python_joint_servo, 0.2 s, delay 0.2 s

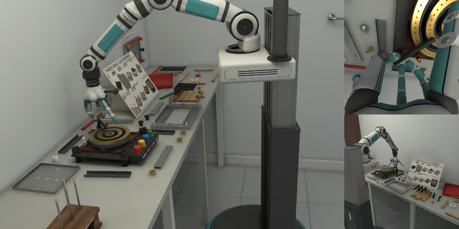R joints -6 60 72 0 48 -27, 709 67 120, 0 0 -100, 84 55 0, 19, tips 0 -18 147, 113 -37 129, 10 14 147, -10 14 147, -113 -36 129. Torso joints 869. Base. Camera 202 1596 735, 11 -92 -37, -99 -8 -8
arm.servo_j([-0.103, 1.051, 1.260, -0.004, 0.830, -0.474])
arm.gripper.move(0.019)
arm.move_thumb(0.000, -0.018, 0.147)
arm.move_index(0.113, -0.037, 0.129)
arm.move_middle(0.010, 0.014, 0.147)
arm.move_ring(-0.010, 0.014, 0.147)
arm.move_little(-0.113, -0.036, 0.129)
torso.move(0.869)
base.move(0.000, 0.000, 0.000)

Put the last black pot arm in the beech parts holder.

arm.servo_j([-0.104, 1.072, 1.254, -0.004, 0.813, -0.473])
arm.gripper.move(0.008)
arm.move_thumb(0.000, -0.011, 0.147)
arm.move_middle(0.006, 0.009, 0.147)
arm.move_ring(-0.007, 0.009, 0.147)
